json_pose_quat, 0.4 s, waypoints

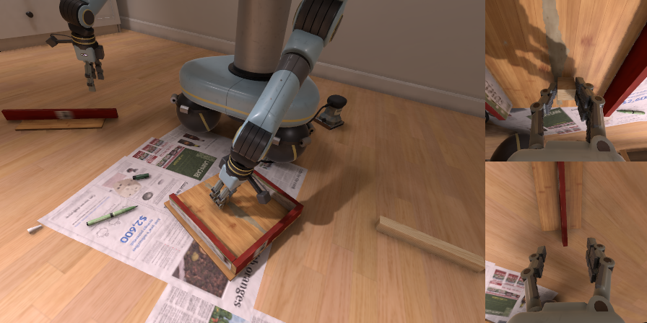R 262 -522 159, -5 -19 -98, -78 -61 16, 70. L 410 106 33, -3 -27 -96, 94 -33 7, 32. Camera 792 289 526, -72 -26 -64, -42 90 11
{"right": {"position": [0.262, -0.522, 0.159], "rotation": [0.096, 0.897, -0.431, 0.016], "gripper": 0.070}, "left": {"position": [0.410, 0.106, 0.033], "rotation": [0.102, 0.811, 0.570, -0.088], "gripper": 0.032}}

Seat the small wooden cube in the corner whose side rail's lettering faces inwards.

{"right": {"rotation": [0.099, 0.897, -0.431, 0.017]}, "left": {"position": [0.410, 0.107, 0.044], "rotation": [0.103, 0.806, 0.576, -0.086], "gripper": 0.022}}
